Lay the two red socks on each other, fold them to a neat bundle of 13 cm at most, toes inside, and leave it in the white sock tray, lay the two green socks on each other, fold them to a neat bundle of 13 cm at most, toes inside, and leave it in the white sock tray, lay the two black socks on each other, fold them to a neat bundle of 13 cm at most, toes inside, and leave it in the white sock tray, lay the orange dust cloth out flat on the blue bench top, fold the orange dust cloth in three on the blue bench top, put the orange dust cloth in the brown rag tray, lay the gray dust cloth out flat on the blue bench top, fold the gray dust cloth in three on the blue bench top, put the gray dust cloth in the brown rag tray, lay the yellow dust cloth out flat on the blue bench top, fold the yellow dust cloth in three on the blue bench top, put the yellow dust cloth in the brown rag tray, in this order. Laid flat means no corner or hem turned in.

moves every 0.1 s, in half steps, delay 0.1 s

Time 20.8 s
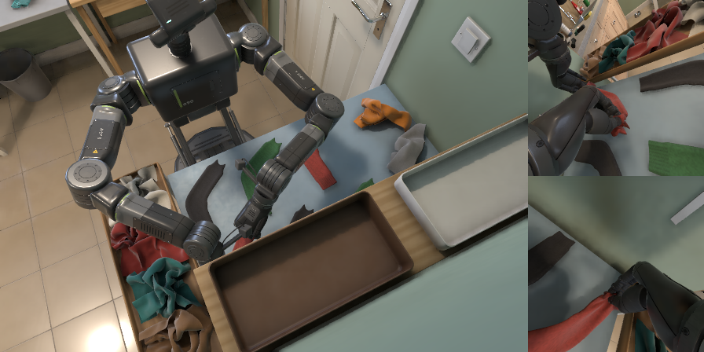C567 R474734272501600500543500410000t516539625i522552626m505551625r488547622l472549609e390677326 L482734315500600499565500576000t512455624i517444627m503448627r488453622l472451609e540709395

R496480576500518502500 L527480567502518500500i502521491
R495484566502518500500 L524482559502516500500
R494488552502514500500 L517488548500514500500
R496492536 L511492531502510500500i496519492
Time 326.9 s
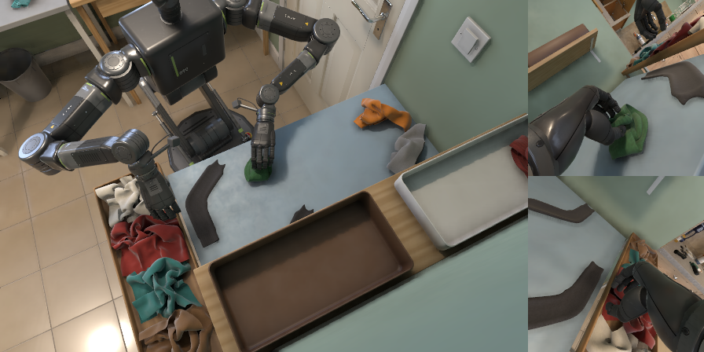C567 R426726329500600500544500410030t515524624i521569625m504570625r488570621l472572609e339700358 L487747372494582443509558581026t515474624i521432625m504433625r488433622l472432609e546715478

Lt500499500i500501500
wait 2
L501498506
L501496510502500500500
L502492514e506480505
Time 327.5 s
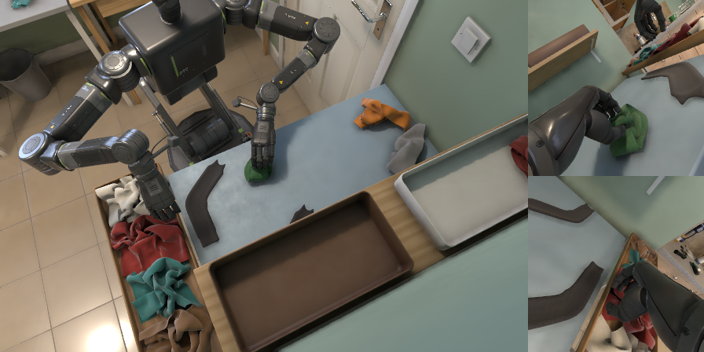C567 R426726329500600500544500410030t515524624i521569625m504570625r488570621l472572609e339700358 L487747372494582443509557581024t515473624i521434625m504434625r488433622l472431609e546715478

L502486516504502498500e508472505
L502484518508502499500e508466505
L502480518510502499500
L502478518512502499500
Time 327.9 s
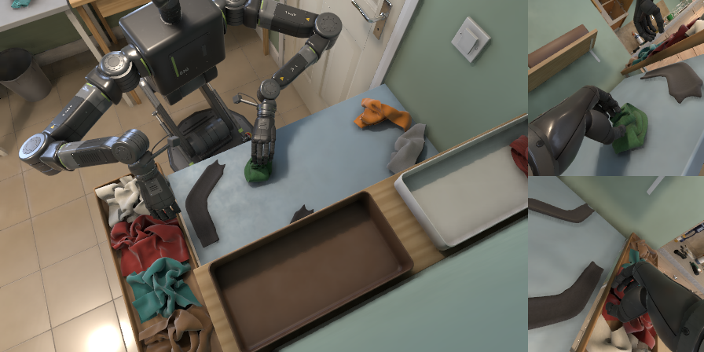C567 R426726329500600500544500410030t515524624i521569625m504570625r488570621l472572609e339701358 L488745376494584446510554583024t515473624i521434625m504434625r488433622l472431609e548708480

L504476521512502499500
L504472519516502498500
L504470517519502496500
L503472512519502496500
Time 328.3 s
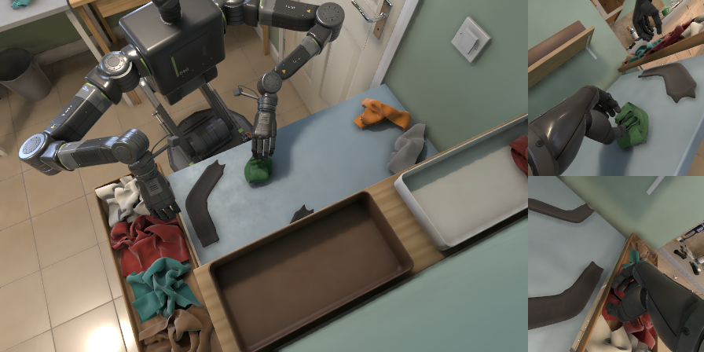C567 R426726329500600500544500410030t515524624i521569625m504570625r488570621l472572609e339701358 L488741379494588453512547587024t515473624i521434625m504434625r488433622l472431609e548701480

L501478510514502498500
L501486506508502499500
hold
hold
